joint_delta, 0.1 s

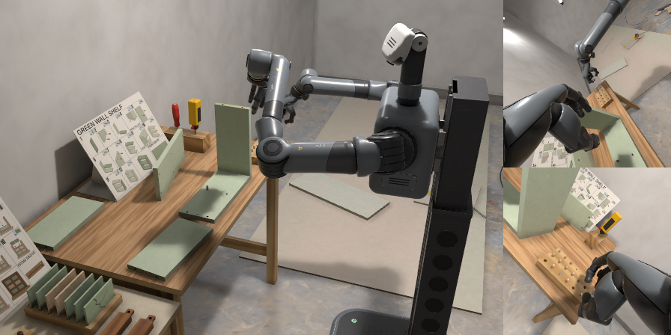R joints -2 73 2 101 71 -57 3, 546 -499 136, 0 0 -100, 99 14 0, 8, tips 17 29 108, 25 63 109, 6 44 75, -13 41 66. L joints 78 30 -43 102 79 -79 -12, 539 -114 369, 26 1 -96, -3 100 0, 44, tips 16 -17 124, 26 -77 124, 6 -77 124, -15 -77 121. Torso joints 621. Base. Camera 38 1547 1092, 26 -83 -48, -96 -29 -1

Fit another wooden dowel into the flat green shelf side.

R607449395403466525468501t500500500i500500500m500500499r500500500 L500500500500501500500501t500500500i500501500r500500500 B500500500
